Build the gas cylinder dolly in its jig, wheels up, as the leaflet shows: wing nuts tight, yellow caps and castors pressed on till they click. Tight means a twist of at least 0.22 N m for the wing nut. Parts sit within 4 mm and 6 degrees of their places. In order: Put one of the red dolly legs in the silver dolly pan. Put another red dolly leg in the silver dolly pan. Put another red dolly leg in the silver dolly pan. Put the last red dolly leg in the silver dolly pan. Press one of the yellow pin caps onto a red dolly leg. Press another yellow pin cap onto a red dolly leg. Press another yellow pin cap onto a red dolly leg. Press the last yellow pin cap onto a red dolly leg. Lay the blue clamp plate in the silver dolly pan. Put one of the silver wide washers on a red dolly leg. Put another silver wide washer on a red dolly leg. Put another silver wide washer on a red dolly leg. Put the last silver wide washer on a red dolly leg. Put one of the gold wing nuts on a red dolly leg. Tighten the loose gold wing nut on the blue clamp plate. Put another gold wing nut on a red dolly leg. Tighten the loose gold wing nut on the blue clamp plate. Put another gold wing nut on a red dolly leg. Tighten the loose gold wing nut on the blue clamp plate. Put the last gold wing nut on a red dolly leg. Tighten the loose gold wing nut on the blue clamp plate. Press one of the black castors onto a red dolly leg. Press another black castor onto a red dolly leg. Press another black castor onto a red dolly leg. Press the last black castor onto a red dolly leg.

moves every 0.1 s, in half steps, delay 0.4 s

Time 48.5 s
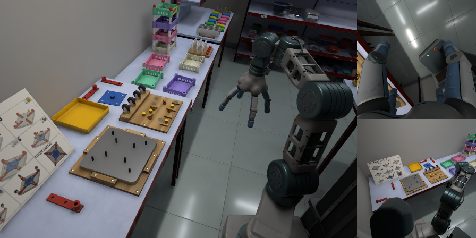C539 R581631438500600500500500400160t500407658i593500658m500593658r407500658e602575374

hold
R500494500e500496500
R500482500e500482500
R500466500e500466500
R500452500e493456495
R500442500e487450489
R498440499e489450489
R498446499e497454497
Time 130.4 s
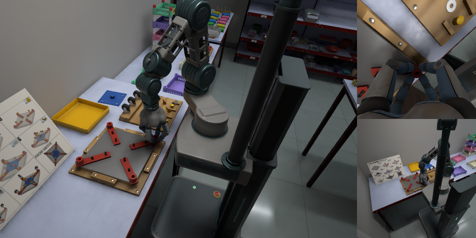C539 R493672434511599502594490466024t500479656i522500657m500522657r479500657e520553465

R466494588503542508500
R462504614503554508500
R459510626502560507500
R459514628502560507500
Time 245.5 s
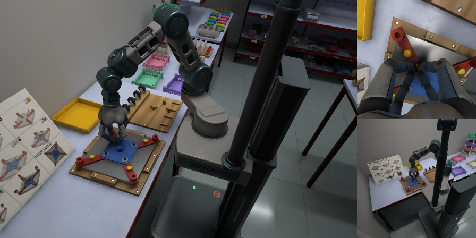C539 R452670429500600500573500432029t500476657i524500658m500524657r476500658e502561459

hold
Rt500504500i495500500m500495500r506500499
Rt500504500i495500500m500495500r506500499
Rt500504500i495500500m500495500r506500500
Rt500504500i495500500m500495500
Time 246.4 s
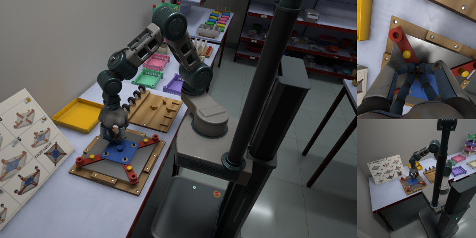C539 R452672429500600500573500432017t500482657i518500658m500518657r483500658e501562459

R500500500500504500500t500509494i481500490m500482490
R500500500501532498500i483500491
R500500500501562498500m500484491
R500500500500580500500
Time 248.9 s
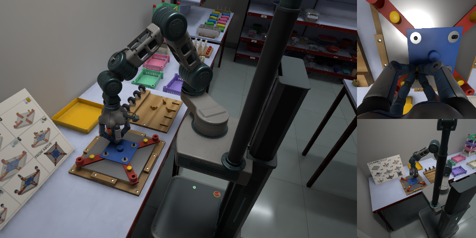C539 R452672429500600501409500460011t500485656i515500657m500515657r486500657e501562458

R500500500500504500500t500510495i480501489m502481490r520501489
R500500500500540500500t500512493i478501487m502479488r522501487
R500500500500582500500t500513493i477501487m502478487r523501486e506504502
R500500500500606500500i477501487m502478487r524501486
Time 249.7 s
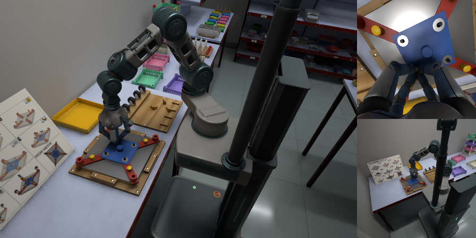C539 R452672429500600500400500501011t500486656i515500657m500515657r486500657e501562458

Ri478501487m502478487r524501486
Ri478501487m502478487r524501486
Ri478501487m502478487r524501486
Ri478501487m502478487r524501486
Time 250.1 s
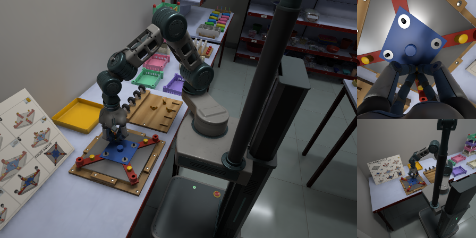C539 R452672429500600501415500553011t500486656i515500657m500515657r486500657e501562458

R497498501499520502500i478501487m502478487r524501486
R498498499499562502500t501512494i478501487m503478487r524501486
R500498500500596500500i478501487m503478487r524501486
R497500501500610500500i478501487m503478487r524501486e504506501
R497498501500598500500i478501487m503478487r524501486
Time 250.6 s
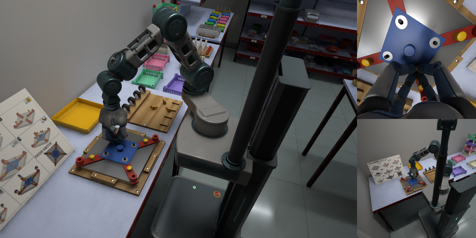C539 R452672429500600500417500555011t500486656i515500657m500515657r486500658e501562458

R499498502499572502500t501512493i478501487m503478487r524501485
R499500502500544500500t501512493i478501487m503478487r524501485
Rt501512493i478501487m503478487r524501485
Rt501512494i478501487m503478487r524501486
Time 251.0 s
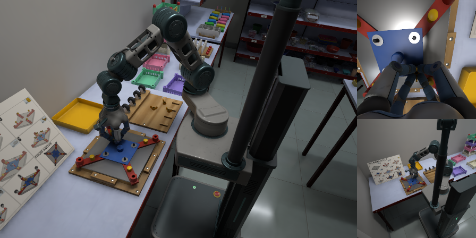C539 R452672429500600500468500595011t500485657i515500657m500515657r485500658e501563458

R499498502499500502500t501512494i478501487m503478487r524501486
Rt501512494i478501487m503478487r524501486
Rt501512494i478501487m503478487r524501485
R497498501500504500500t501512494i478501487m503478487r524501485
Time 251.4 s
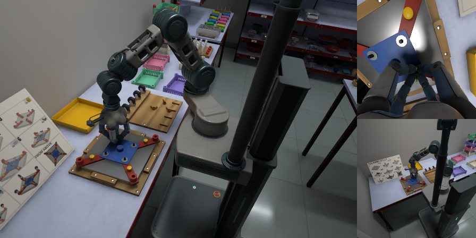C539 R452672429500600500494500600011t500485656i515500657m500515657r486500657e501563458

R497498501500536500500t501512494i478501487m503478487r524501485
R499498502500572500500t501512494i478501487m503478487r524501485
R499498502500594500500t501512494i478501487m503478487r524501485
R499498502500596500500t501512494i478501487m503478487r524501485
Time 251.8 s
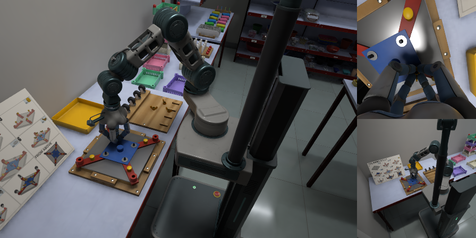C539 R452672429500600500494500600011t500485656i515500657m500515657r486500658e502563459

R499498502500578500500t501512494i478501487m503478487r524501486
R499498502500554500500t501512493i478501487m503478487r524501485
R499498502500530500500t501512493i478501487m503478487r524501485
Rt501512493i478501487m503478487r524501485
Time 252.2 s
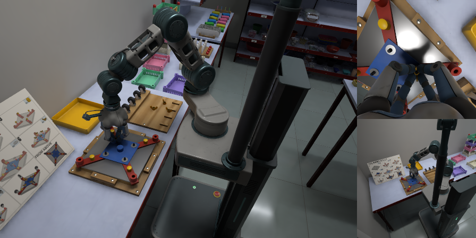C539 R452672429500600500543500590011t500485657i515500657m500515657r486500657e502563459

Rt501512494i478501487m503478487r524501485
Rt501512494i478501487m503478487r524501485
Rt501512494i478501487m504478487r524501485
R500498500500496500500t500507497i488501494m502488494r514500493
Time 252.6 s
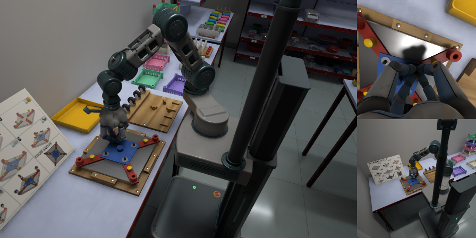C539 R452672429500600500570500571011t500485656i515500657m500515657r486500658e501563459

R500498500500486500500t500501500i499500500m500499500r501500500
R499498502500482500500t500498500i502500500m500502500r498500500
Rt500496500i504500500m500504500r496500500
R500490500t500492499i509500499m500508499r491500499
R500468500t500491500r491500499e516494508
R500458500500490500500t500495501i506500500m500505500r494500499e518494509
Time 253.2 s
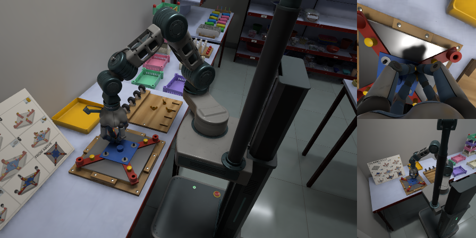C539 R452672429500600500567500574013t500484657i516500658m500516657r485500658e501563459

R500470500500472500500t500499501i502500500
R500486500500450500500
R500496500502432501500r501500500
R500498500502418501500
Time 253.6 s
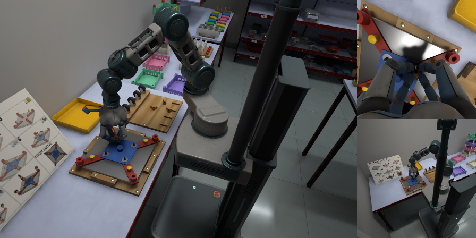C539 R452669429500600500564500577027t500477656i523500657m500522657r477500658e503562460

R500500500500414500500
R500500500500412500500
R500500500500412500500
R500500500500412500500
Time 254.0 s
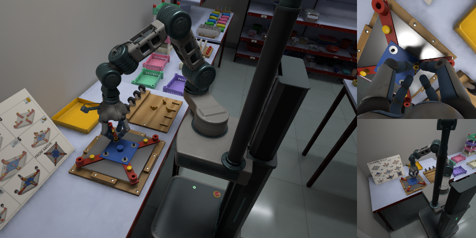C539 R452665429500600500536500593030t500476657i524500657m500524657r475500657e505561460

R500502500500412500500
R500500500500412500500
R500498500500412500500e502504501
R500500500500412500500
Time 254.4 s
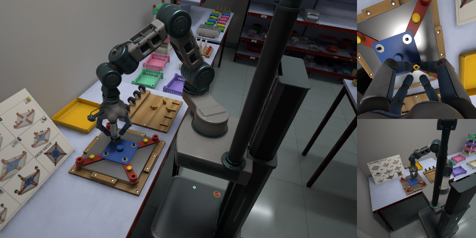C539 R452665429500600500475500597029t500476657i524500657m500524657r476500657e504560460

R500500500500412500500
R500500500502412501500
R500500500502412501500
R500500500500412500500
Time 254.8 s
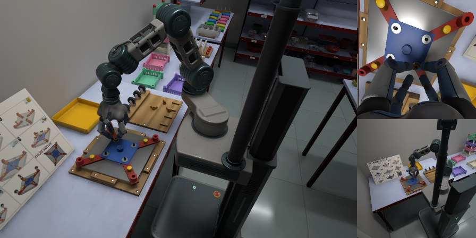C539 R452665429500600500422500563029t500476657i524500657m500524657r476500657e504560460

R500500500500412500500
R500500500500412500500
R500500500500412500500
R500500500500412500500e502506501
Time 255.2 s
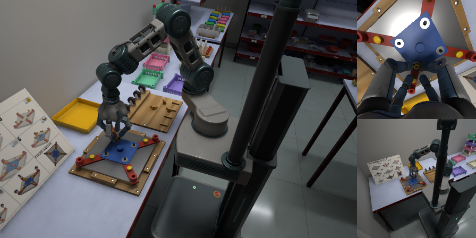C539 R452665429500600500400500505029t500476657i524500657m500524657r476500657e504560460

R500500500500412500500
R502500501502412501500
R500500500502412501500
R498500499500414500500
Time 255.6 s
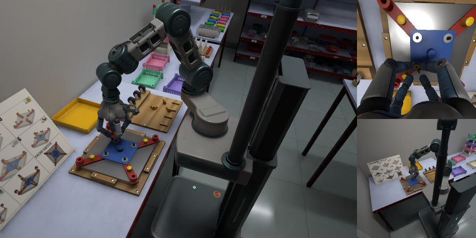C539 R452665429500600500416500445029t500476657i524500657m500524657r476500657e503559460

R500498500500414500500
R500500500500412500500
R501500498500412500500
R500500500500412500500
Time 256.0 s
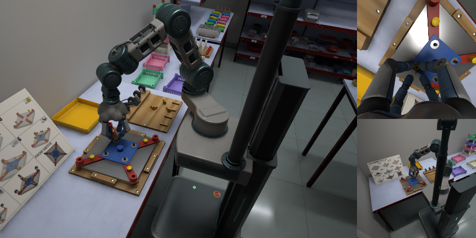C539 R452665429500600500465500406029t500476657i524500657m500524657r476500657e504560460

R500500500500414500500
R500502500502422501500
R500508500502436501500
R502520501500458500500
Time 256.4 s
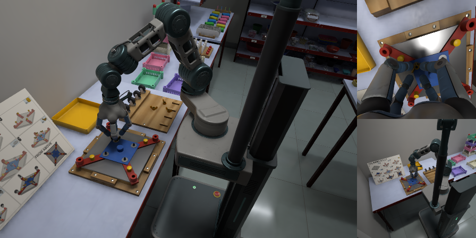C539 R452665429500600500526500404029t500476657i524500657m500524657r476500657e503559460

R502536501500480500500e490518492
R500538500
R502522501
hold
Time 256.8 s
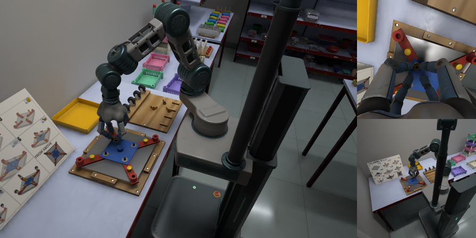C539 R452665429500600500573500432029t500476657i524500657m500524657r476500657e503559460

R500500500
hold
Rt500505500i496500500m500496500r504500500
Ri495500500
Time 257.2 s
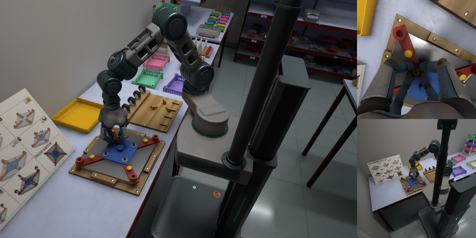C539 R452672429500600500579500439029t500476657i524500657m500524657r476500657e501562458

Rt500505500m500496500r504500500
Rt500505500i495500500m500495500r505500500
Rt500505500i495500500
Rt500505500i495500500m500495500r505500500
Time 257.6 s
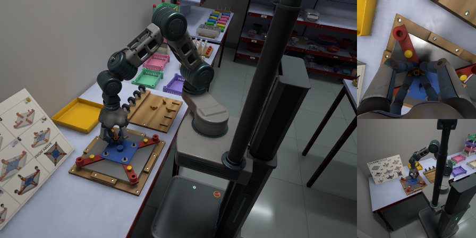C539 R452672429500600500579500439028t500477657i524500657m500524657r476500657e501562458

Ri495500500m500495500r505500500
Rt500501500i499500500m500499500r501500500
Rt500506497i492500496m500492496r508500496
Rt500512493i483500490m500484490r516500490
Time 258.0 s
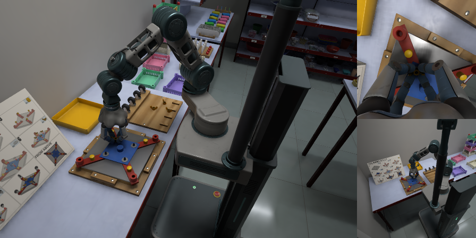C539 R452672429500600500579500439016t500483658i518500657m500518657r482500657e501562458

R500502500500504500500t500516490i477500486m500478486r522500486
R500500500500528500500t500515491i479500487m500479487r521500487
R500500500500556500500t500514492r520500488
R500500500500562500500
R500500500500550500500
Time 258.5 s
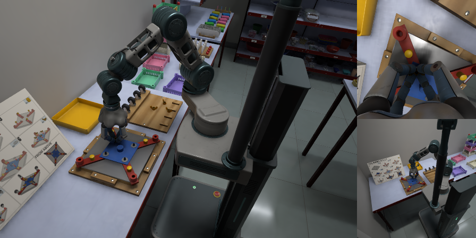C539 R452672429500600500579500438011t500486657i515500657m500516657r485500657e501562458

R500500500500528500500
R500500500500512500500
hold
hold
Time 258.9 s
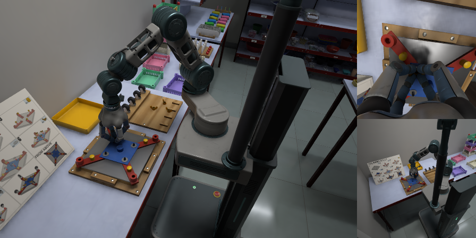C539 R452672429500600500554500416010t500486657i515500657m500515656r485500657e501562458

R500500500500524500500
R500500500500548500500
R500500500500552500500
R500500500500544500500
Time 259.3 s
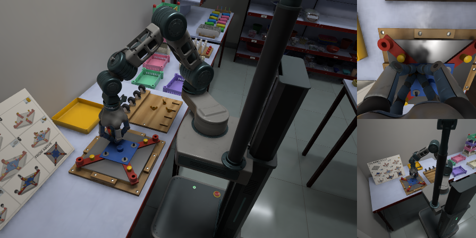C539 R452672429500600501547500412010t500486657i515500657m500515656r485500657e501562458

R500500500500526500500t500514493i478500487m500481489
hold
hold
Rt500513493i479499488m500482490
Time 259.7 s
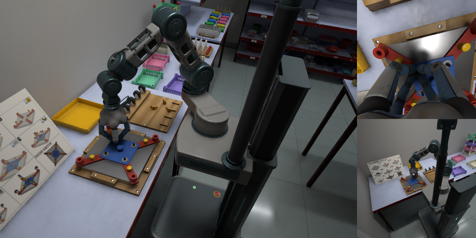C539 R452672429500600501521501402010t500486657i515500657m500515656r485500657e500561458

R498498499497488501500t500507497i490500495m500491496r510500495
R498498499497476501500t500499500i501500500m500501500r499500500
R498498499500480500500t500498500i502500500m500502500r497500500
R498492499t500496500i504500500m500504500r495500500
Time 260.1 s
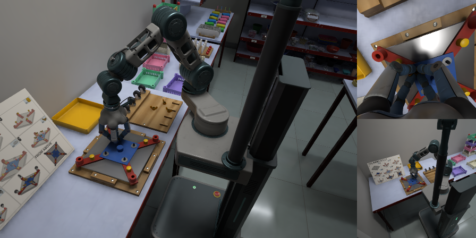C539 R452672429500600501514501401010t500486657i515500657m500515656r485500657e500561458

R498474499t500493500i506500500m500507500r493500500
R503458503t500493500i507500499r495500500
R511458517500508500500i504500500m500504501
R520470538500518500500t500498500r499500501
